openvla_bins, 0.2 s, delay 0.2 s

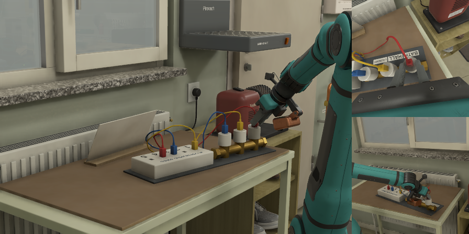R 275 13 1864, -45 62 64, 75 -13 65, 27. Base. Camera 512, 1 -98 -21

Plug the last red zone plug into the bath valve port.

138 109 112 114 130 116 63 128 128 128
